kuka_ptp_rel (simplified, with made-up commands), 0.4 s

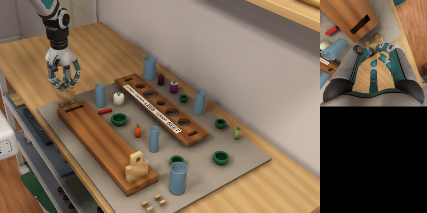R joints -35 27 117 0 36 -56, 444 267 963, 1 0 -100, -1 100 0, 21, tips 0 -14 146, 22 -8 147, 12 17 147, -12 17 147, -26 -9 146. Torso joints 754. Base. Camera 3 -905 1729, 49 65 -58, 82 -58 4

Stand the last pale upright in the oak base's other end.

PTP_REL {A1 0.01, A2 -0.34, A3 0.07, A4 0.00, A5 0.26, A6 -0.01}
GRIP(15.2)
SET_thumb({thumb_x 0.0, thumb_y 4.9, thumb_z -1.4})
SET_index({index_x -4.5, index_y 1.3, index_z -2.3})
SET_middle({middle_x -2.5, middle_y -4.2, middle_z -2.4})
SET_ring({ring_x 2.9, ring_y -3.9, ring_z -2.7})
SET_little({little_x 3.9, little_y 1.3, little_z -1.6})
